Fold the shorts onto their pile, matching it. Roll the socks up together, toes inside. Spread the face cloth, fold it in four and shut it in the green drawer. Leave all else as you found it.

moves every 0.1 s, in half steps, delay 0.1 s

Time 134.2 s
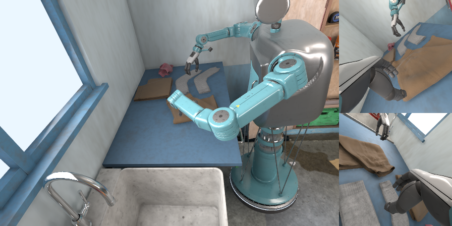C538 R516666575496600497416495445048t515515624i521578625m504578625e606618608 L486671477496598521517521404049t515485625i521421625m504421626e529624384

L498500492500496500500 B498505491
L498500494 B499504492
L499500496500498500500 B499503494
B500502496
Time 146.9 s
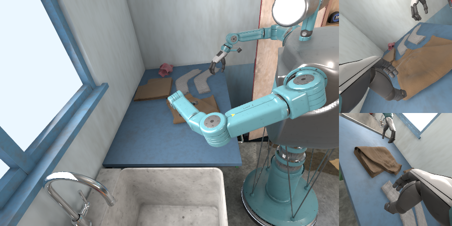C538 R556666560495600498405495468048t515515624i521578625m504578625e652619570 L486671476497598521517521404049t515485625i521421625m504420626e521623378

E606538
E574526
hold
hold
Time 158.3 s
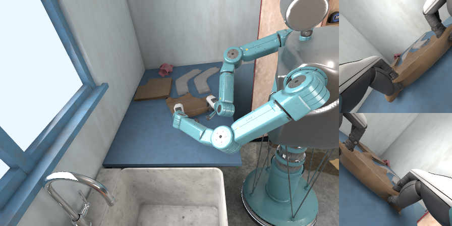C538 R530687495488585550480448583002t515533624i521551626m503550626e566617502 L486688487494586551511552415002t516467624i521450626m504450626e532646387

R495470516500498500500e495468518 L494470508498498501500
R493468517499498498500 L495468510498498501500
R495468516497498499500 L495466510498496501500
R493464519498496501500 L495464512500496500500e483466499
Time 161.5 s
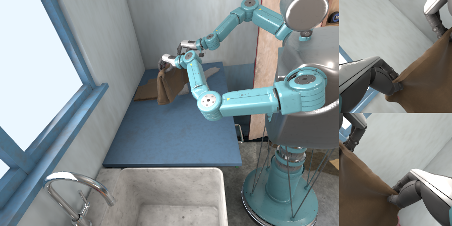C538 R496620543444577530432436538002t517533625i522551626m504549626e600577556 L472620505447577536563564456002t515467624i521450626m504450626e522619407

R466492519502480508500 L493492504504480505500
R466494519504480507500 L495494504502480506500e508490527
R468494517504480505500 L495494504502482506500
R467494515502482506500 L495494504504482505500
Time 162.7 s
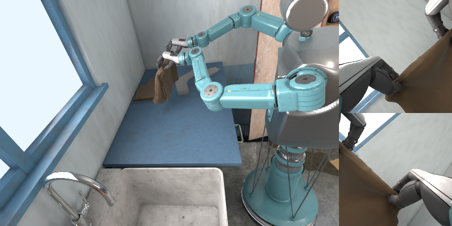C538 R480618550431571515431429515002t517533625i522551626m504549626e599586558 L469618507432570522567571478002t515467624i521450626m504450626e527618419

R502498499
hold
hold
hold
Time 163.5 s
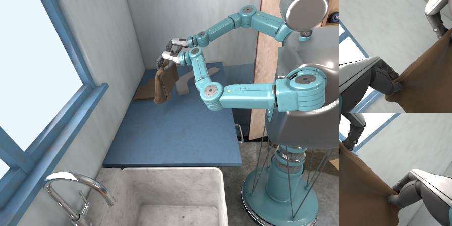C538 R481618550431571515431429515002t517533625i522551626m504549626e599586559 L469618507433571522567571478002t515467624i521450626m504450626e527618419

hold
hold
hold
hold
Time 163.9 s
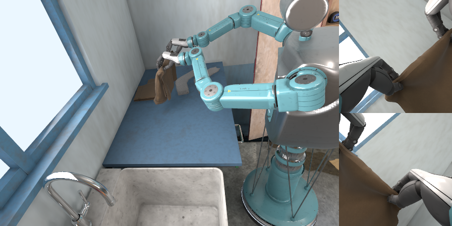C538 R481618550431571515431429515002t517533625i522551626m504549626e599586559 L469618507433571522567571478002t515467624i521450626m504450626e527618419

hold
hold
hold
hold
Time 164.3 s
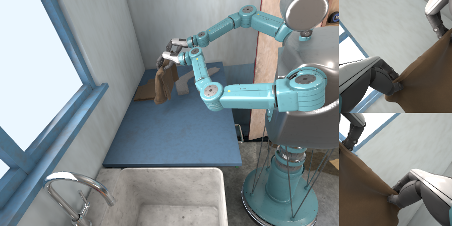C538 R481618550431571515431429515002t517533625i522551626m504549626e599586559 L469618507433571522567571478002t515467624i521450626m504450626e527618419

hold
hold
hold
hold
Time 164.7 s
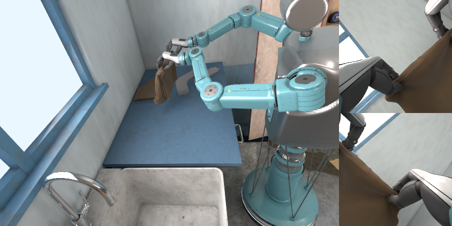C538 R481618550431571515431429515002t517533625i522551626m504549626e599586559 L469618507433571522567571478002t515467624i521450626m504450626e527618419

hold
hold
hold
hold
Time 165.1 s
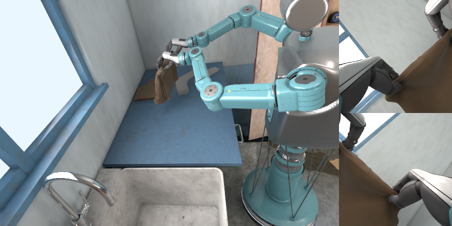C538 R481618550431571515431429515002t517533625i522551626m504549626e599586559 L469618507433571522567571478002t515467624i521450626m504450626e527618419

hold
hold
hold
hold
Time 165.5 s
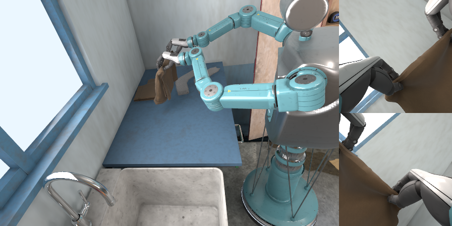C538 R481618550431571515431429515002t517533625i522551626m504549626e599586559 L469618507433571522567571478002t515467624i521450626m504450626e527618419

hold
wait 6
Re501508504
Re505528509
R502500499e504546513
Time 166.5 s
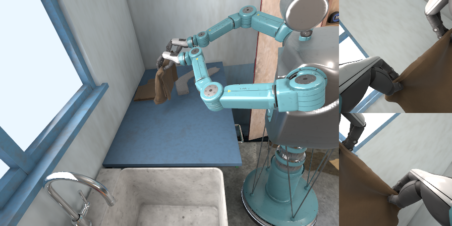C538 R481618550431571515431429515002t517533625i522551626m504549626e600586559 L469618507433571522567571478002t515467624i521450626m504450626e527618419

Re506550513
Re507548510
Re502548506 L501498497500500500500
Re501552504
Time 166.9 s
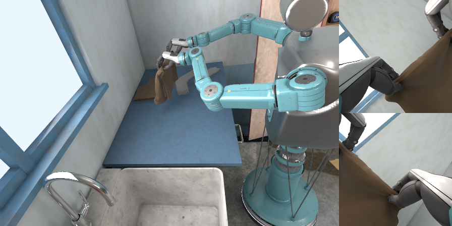C538 R481618550431571515431429515002t517533625i522551626m504549626e601596561 L469618507433571522567571478002t515467624i521450626m504450626e527618419

Re503552501 L500500500
Re499552498
Re498554494
Re495554491
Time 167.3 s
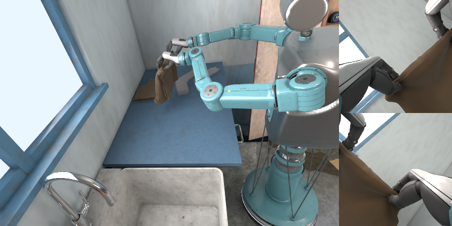C538 R481618550431571515431429515002t517533625i522551626m504549626e601607561 L469618507433571522567571478002t515467624i521450626m504450626e527618419

Re494552487
R500498500e493552483
Re490554480
Re488554476
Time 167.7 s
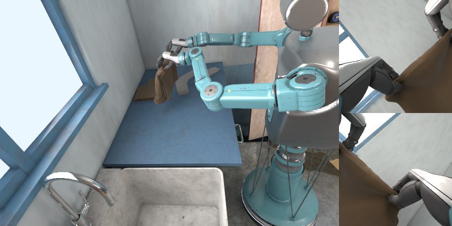C538 R481618550431571515431429515002t517533625i522551626m504549626e599618559 L469618507433571522567571478002t515467624i521450626m504450626e527618419

Re488548475
R500498500
hold
hold
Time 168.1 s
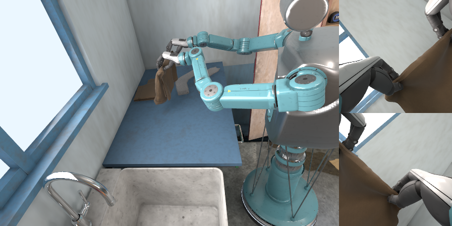C538 R481618550431571515431429515002t517533625i522551626m504549626e597627554 L469618507433571522567571478002t515467624i521450626m504450626e527618419

hold
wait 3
B503497501
B509490503
B517482505
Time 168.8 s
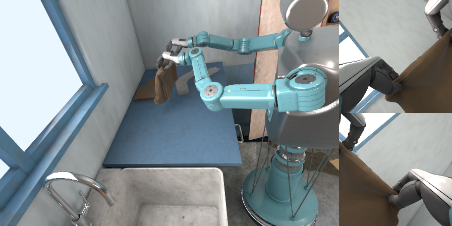C538 R480617550431571515431429515002t517533625i522551626m504549626e597627555 L469617507433571522567571478002t515467624i521450626m504450626e527618420

B525474507
B531467509
B536462511
B540458513
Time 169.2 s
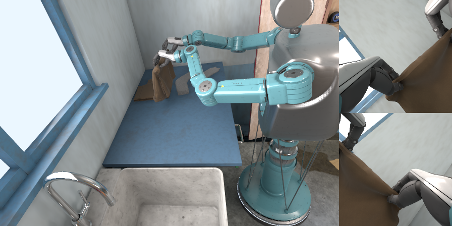C538 R473618561431571514431429513002t517533625i522551626m504549626e589627568 L462618517432571520568571480002t515467624i521450626m504450626e522618431

B543455513
B544453513
B544453513
B543455513
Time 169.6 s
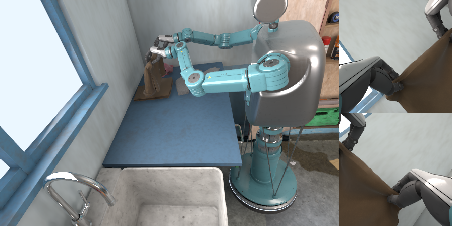C538 R458618581430571511430429511002t517533625i522551626m504549626e574627592 L449618536432571518568571482002t515467624i521450626m504450626e512618452

B541458513
B537462512
B531467510
B525473507
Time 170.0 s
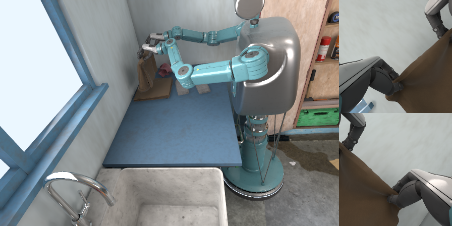C538 R442618598430571508430429508002t517533625i522551626m504549626e558627614 L435618554431571515569571485002t515467624i521450626m504450626e502618472

B518480505
B511488504
hold
hold
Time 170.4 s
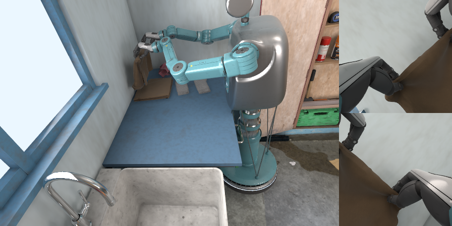C538 R435618607430571506430429507002t517533625i522551626m504549626e550627625 L429618563431571513569571486002t515467624i521450626m504450626e497618482

hold
hold
hold
hold
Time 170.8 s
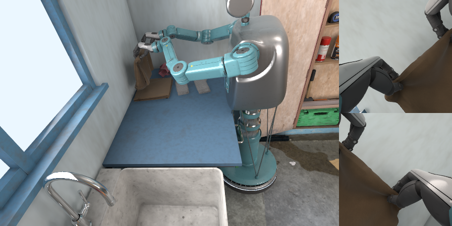C538 R435618606429571507430429506002t517533625i522551626m504549626e550627625 L429618562431571514569571486002t515467624i521450626m504450626e497618482

hold
hold
hold
R500500500
